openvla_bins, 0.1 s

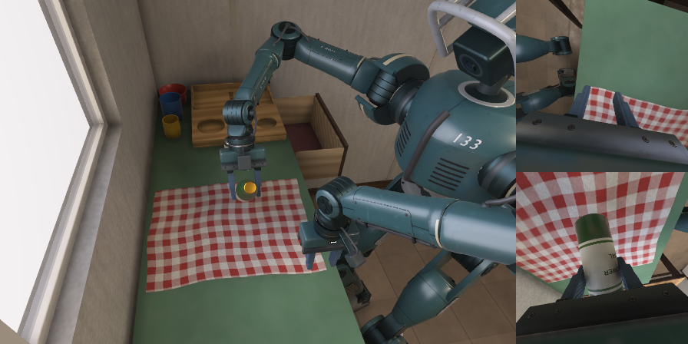R -31 54 863, 7 94 33, 99 -11 11, 53. L 139 198 732, -1 73 68, -99 9 -12, 42. Base. Camera 1544, 1 -73 -69

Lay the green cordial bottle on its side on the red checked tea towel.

129 129 130 143 126 130 98 128 128 128 128 128 128 98 128 128 128
